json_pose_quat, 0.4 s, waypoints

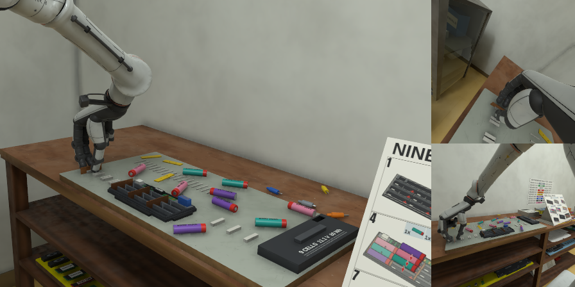R 562 270 40, -1 5 -100, 7 100 5, 16, tips 21 48 177, 34 85 179, 9 85 178, -14 57 94, -30 56 84. Base. Camera -110 -701 437, 74 61 -28, 64 -76 5
{"arm": {"position": [0.562, 0.270, 0.040], "rotation": [0.004, -0.037, -0.999, -0.025], "gripper": 0.016, "thumb": [0.021, 0.048, 0.177], "index": [0.034, 0.085, 0.179], "middle": [0.009, 0.085, 0.178], "ring": [-0.014, 0.057, 0.094], "little": [-0.030, 0.056, 0.084]}, "base": [0.000, 0.000, 0.000]}

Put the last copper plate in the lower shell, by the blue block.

{"arm": {"gripper": 0.001, "thumb": [0.022, 0.055, 0.177], "index": [0.034, 0.076, 0.178], "middle": [0.009, 0.078, 0.178]}}
